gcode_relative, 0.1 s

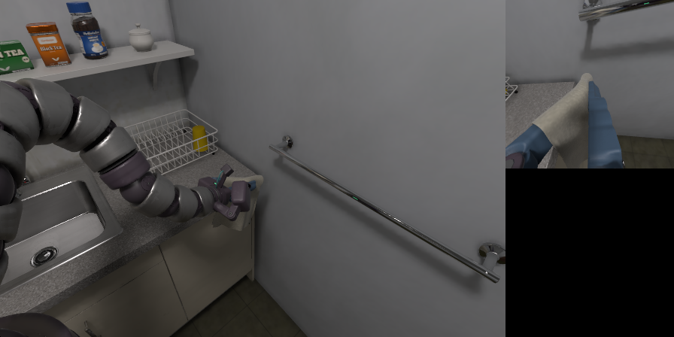R 686 165 1033, 89 19 -41, 19 -98 -4, 2. Camera 280 -316 1594, 52 60 -61, 76 -65 0

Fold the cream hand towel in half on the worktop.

G91 G1 X0.0 Y0.0 Z0.0 A0.0 B0.0 C0.0 S0.0
